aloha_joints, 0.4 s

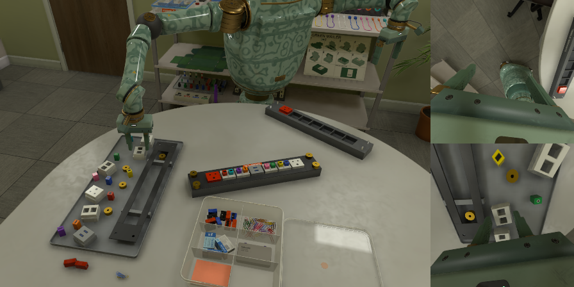R joints 84 100 -103 73 -99 75 -22, 270 -709 51, -1 0 -100, -48 -88 1, 47. L joints 106 65 -83 120 139 -122 97, 434 293 234, 0 0 -100, 0 -100 0, 110. Torso joints 254. Base. Camera 1196 -938 763, -69 40 -61, 50 87 1
[1.845, 1.129, -1.457, 2.088, 2.421, -2.122, 1.701, 1.00, 1.475, 1.749, -1.793, 1.280, -1.731, 1.308, -0.393, 0.43, 0.254, 0.000, 0.000, 0.000]

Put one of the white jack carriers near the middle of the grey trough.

[1.845, 1.129, -1.457, 2.088, 2.421, -2.122, 1.700, 1.00, 1.463, 1.729, -1.833, 1.263, -1.686, 1.251, -0.382, 0.43, 0.254, 0.000, 0.000, 0.000]
